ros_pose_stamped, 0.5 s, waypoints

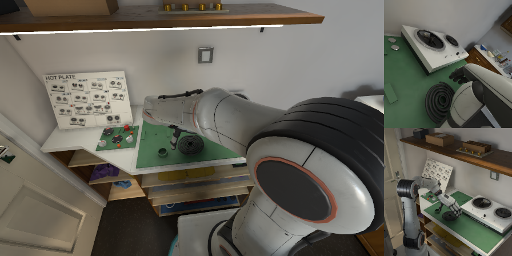R 481 102 74, 0 0 -100, 42 -91 1, 136, tips 21 -22 172, 30 155 173, 6 156 174, -17 157 169, -40 154 141. Base. Head -7 46. Camera 21 147 631, 69 -8 -72, -12 -99 0
pose: {position: {x: 0.4815, y: 0.1018, z: 0.0742}, orientation: {x: 0.976, y: 0.217, z: 0.001, w: 0.002}}
gripper: {position: 0.1363}
thumb: {thumb_x: 0.0215, thumb_y: -0.0224, thumb_z: 0.1716}
index: {index_x: 0.0298, index_y: 0.1550, index_z: 0.1732}
middle: {middle_x: 0.0059, middle_y: 0.1562, middle_z: 0.1738}
ring: {ring_x: -0.0174, ring_y: 0.1567, ring_z: 0.1687}
little: {little_x: -0.0396, little_y: 0.1542, little_z: 0.1411}
base: {forward: 0.0000, left: 0.0000, turn_left: 0.000}
head: {pan: -0.120, tilt: 0.800}

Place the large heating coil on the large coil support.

pose: {position: {x: 0.4824, y: 0.1019, z: 0.0461}, orientation: {x: 0.975, y: 0.221, z: -0.004, w: 0.001}}
thumb: {thumb_x: 0.0215, thumb_y: -0.0226, thumb_z: 0.1716}
index: {index_x: 0.0297, index_y: 0.1553, index_z: 0.1731}
middle: {middle_x: 0.0059, middle_y: 0.1565, middle_z: 0.1737}
ring: {ring_x: -0.0175, ring_y: 0.1569, ring_z: 0.1683}
little: {little_x: -0.0396, little_y: 0.1541, little_z: 0.1411}
